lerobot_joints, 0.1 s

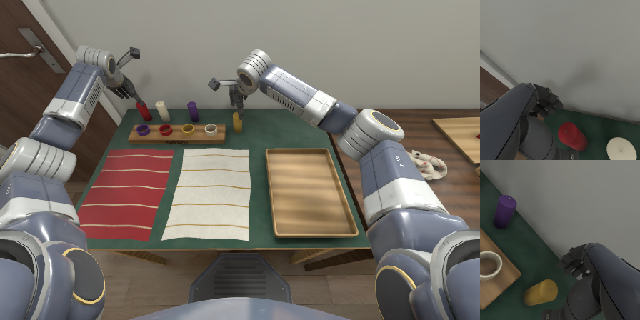R joints 9 80 -74 63 52 -69 37, 648 10 113, 0 0 -100, 96 28 0, 66, tips 15 7 125, 21 87 126, 4 87 125, -12 88 122, -27 88 110. L joints 38 78 -63 44 45 -65 48, 719 412 111, 13 -16 -98, -76 -65 1, 66, tips 15 -6 125, 21 -87 126, 4 -87 125, -12 -88 122, -28 -89 109. Torso joints 466. Base. Head 0 55. Camera 107 1 557, 57 0 -82, 0 -100 0
{"right_j1.pos": 9.4, "right_j2.pos": 79.7, "right_j3.pos": -73.8, "right_j4.pos": 63.0, "right_j5.pos": 51.5, "right_j6.pos": -68.7, "right_j7.pos": 36.7, "right_grip.pos": 68, "right_thumb_x.pos": 15.2, "right_thumb_y.pos": 6.5, "right_thumb_z.pos": 124.6, "right_index_x.pos": 21.0, "right_index_y.pos": 87.1, "right_index_z.pos": 125.6, "right_middle_x.pos": 4.0, "right_middle_y.pos": 87.1, "right_middle_z.pos": 125.1, "right_ring_x.pos": -12.4, "right_ring_y.pos": 88.0, "right_ring_z.pos": 121.7, "right_little_x.pos": -27.0, "right_little_y.pos": 87.9, "right_little_z.pos": 109.5, "left_j1.pos": 38.1, "left_j2.pos": 78.0, "left_j3.pos": -62.9, "left_j4.pos": 44.2, "left_j5.pos": 44.6, "left_j6.pos": -64.7, "left_j7.pos": 47.9, "left_grip.pos": 69, "left_thumb_x.pos": 15.3, "left_thumb_y.pos": -6.3, "left_thumb_z.pos": 124.6, "left_index_x.pos": 21.0, "left_index_y.pos": -87.1, "left_index_z.pos": 125.6, "left_middle_x.pos": 4.1, "left_middle_y.pos": -87.1, "left_middle_z.pos": 124.9, "left_ring_x.pos": -12.4, "left_ring_y.pos": -87.7, "left_ring_z.pos": 121.6, "left_little_x.pos": -27.7, "left_little_y.pos": -89.4, "left_little_z.pos": 109.2, "t1.pos": 466.4, "forward.pos": 0.0, "left.pos": 0.0, "turn_left.pos": 0.0, "pan.pos": 0.0, "tilt.pos": 55.0}

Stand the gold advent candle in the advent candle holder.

{"right_j1.pos": 9.4, "right_j2.pos": 78.7, "right_j3.pos": -74.0, "right_j4.pos": 62.9, "right_j5.pos": 51.0, "right_j6.pos": -67.8, "right_j7.pos": 36.8, "right_grip.pos": 63, "right_thumb_x.pos": 15.2, "right_thumb_y.pos": 10.5, "right_thumb_z.pos": 124.6, "right_index_x.pos": 21.0, "right_index_y.pos": 83.1, "right_index_z.pos": 125.6, "right_middle_x.pos": 4.0, "right_middle_y.pos": 82.1, "right_middle_z.pos": 125.1, "right_ring_x.pos": -12.4, "right_ring_y.pos": 83.0, "right_ring_z.pos": 121.7, "right_little_x.pos": -28.0, "right_little_y.pos": 85.9, "right_little_z.pos": 109.5, "left_j1.pos": 38.1, "left_j2.pos": 78.1, "left_j3.pos": -62.9, "left_j4.pos": 44.2, "left_j5.pos": 44.6, "left_j6.pos": -64.7, "left_j7.pos": 47.9, "left_grip.pos": 69, "left_thumb_x.pos": 15.4, "left_thumb_y.pos": -5.9, "left_thumb_z.pos": 124.6, "left_index_x.pos": 21.0, "left_index_y.pos": -86.8, "left_index_z.pos": 125.6, "left_middle_x.pos": 4.1, "left_middle_y.pos": -87.1, "left_middle_z.pos": 124.8, "left_ring_x.pos": -12.4, "left_ring_y.pos": -87.5, "left_ring_z.pos": 121.6, "left_little_x.pos": -27.6, "left_little_y.pos": -89.5, "left_little_z.pos": 108.7, "t1.pos": 466.3, "forward.pos": -0.1, "left.pos": 0.2, "turn_left.pos": 0.0, "pan.pos": 0.0, "tilt.pos": 54.9}
